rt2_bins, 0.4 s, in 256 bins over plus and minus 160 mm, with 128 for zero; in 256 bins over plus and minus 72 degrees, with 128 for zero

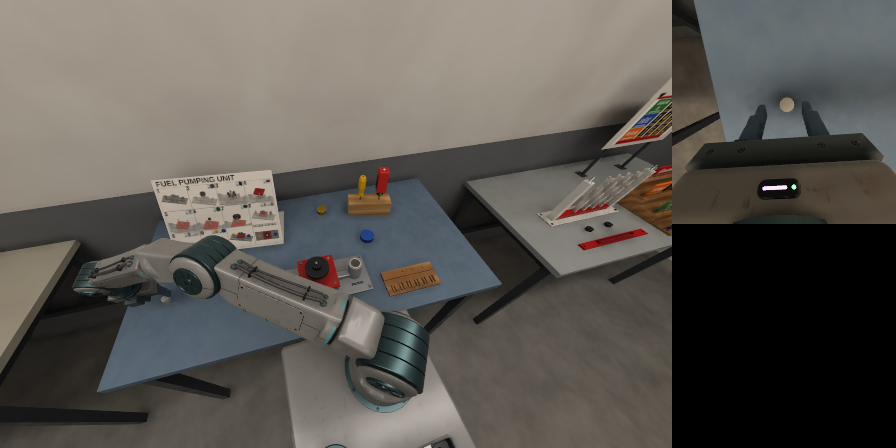R 469 601 46, 24 -1 -97, -2 -100 0, 51. Base. Camera -2 128 758, 63 -19 -75, -29 -96 0

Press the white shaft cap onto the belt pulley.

0 129 125 108 128 128 128 138 128 128 128
